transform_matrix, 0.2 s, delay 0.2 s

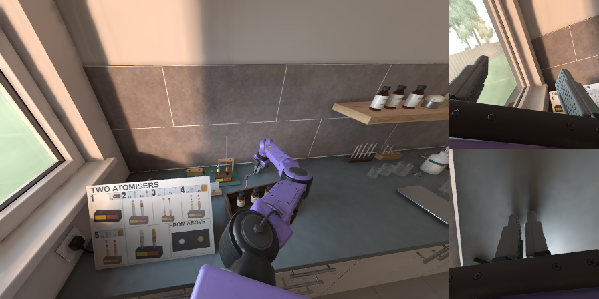R 65 -848 16, 15 -14 -98, -74 64 -20, 11. L 344 143 593, 53 -82 23, -66 -56 -50, 94. Base. Head -75 33. Camera 74 -86 648, 22 -81 -54, -96 -26 0
right matrix: -0.656 -0.740 0.149 0.065 -0.755 0.641 -0.139 -0.848 0.007 -0.203 -0.979 0.016; gripper: 0.011
left matrix: -0.539 -0.658 0.525 0.344 -0.116 -0.560 -0.820 0.143 0.834 -0.503 0.225 0.593; gripper: 0.094
base: 0.000 0.000 0.000
head: -1.304 0.572

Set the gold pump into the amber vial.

right matrix: -0.657 -0.752 0.055 0.077 -0.746 0.638 -0.191 -0.835 0.109 -0.167 -0.980 0.042; gripper: 0.025
left matrix: -0.537 -0.660 0.526 0.344 -0.116 -0.560 -0.820 0.143 0.836 -0.501 0.224 0.593
